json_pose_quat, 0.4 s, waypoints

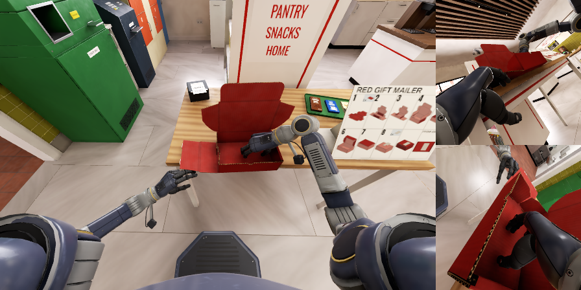R 462 -159 818, 22 3 -98, -3 100 2, 61, tips 13 8 124, 22 84 125, 6 85 125, -10 41 65, -21 39 59. L 372 118 755, 45 -77 -45, -22 40 -89, 72, tips 15 -3 124, 23 -90 125, 7 -90 125, -10 -40 66, -21 -39 60. Base. Head 0 52. Camera 104 1 1345, 62 0 -79, 0 -100 0
{"right": {"position": [0.462, -0.159, 0.818], "rotation": [0.109, -0.015, 0.994, 0.013], "gripper": 0.061, "thumb": [0.013, 0.008, 0.124], "index": [0.022, 0.084, 0.125], "middle": [0.006, 0.085, 0.125], "ring": [-0.010, 0.041, 0.065], "little": [-0.021, 0.039, 0.059]}, "left": {"position": [0.372, 0.118, 0.755], "rotation": [0.137, -0.219, 0.824, -0.504], "gripper": 0.072, "thumb": [0.015, -0.003, 0.124], "index": [0.023, -0.090, 0.125], "middle": [0.007, -0.090, 0.125], "ring": [-0.010, -0.040, 0.066], "little": [-0.021, -0.039, 0.060]}, "base": [0.000, 0.000, 0.000], "head": [-0.002, 0.908]}

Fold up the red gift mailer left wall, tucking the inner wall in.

{"right": {"position": [0.463, -0.160, 0.806], "rotation": [0.106, -0.015, 0.994, -0.003], "thumb": [0.015, 0.009, 0.124], "index": [0.024, 0.084, 0.125]}, "left": {"position": [0.382, 0.114, 0.819], "rotation": [0.100, -0.183, 0.859, -0.467], "gripper": 0.034, "thumb": [0.015, -0.021, 0.123], "index": [0.024, -0.079, 0.125], "middle": [0.006, -0.080, 0.124], "ring": [-0.010, -0.040, 0.064], "little": [-0.021, -0.039, 0.058]}, "head": [-0.004, 0.906]}
